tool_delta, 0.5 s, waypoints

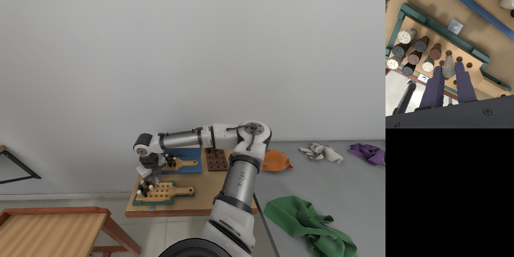R -170 551 338, 1 100 1, 69 -1 72, 17. Base. Camera 647, 0 60 80, 100 0 0

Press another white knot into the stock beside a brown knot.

R500500534500500500483 B500500500
